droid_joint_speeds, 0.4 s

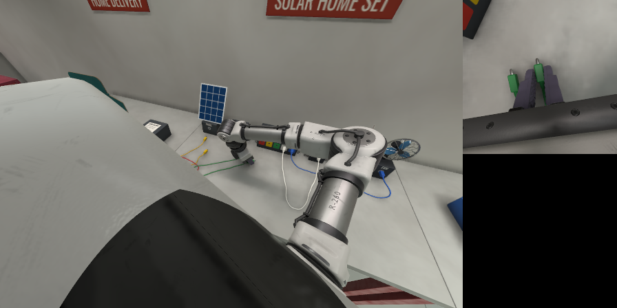R joints 1 103 -103 108 78 -93 134, 640 321 16, 42 -22 -88, -47 -89 0, 14. Torso joints 604. Base. Camera 229 56 547, 51 48 -71, 69 -73 0

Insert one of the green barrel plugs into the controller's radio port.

[0.02, 0.03, 0.05, 0.02, 0.03, -0.02, -0.04, 1.00, 0.000, 0.000, 0.000, 0.000]
